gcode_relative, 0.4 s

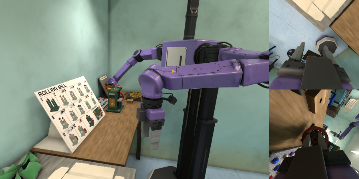R 360 -416 59, -6 89 -44, -61 32 73, 27. L 438 370 155, 0 1 -100, 0 -100 -1, 65. Base. Camera 648 792 452, -32 -91 -25, -95 32 4

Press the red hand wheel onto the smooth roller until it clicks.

T1 G91 G1 X2.7 Y6.0 Z-0.5 A0.0 B0.4 C0.0 S14.1
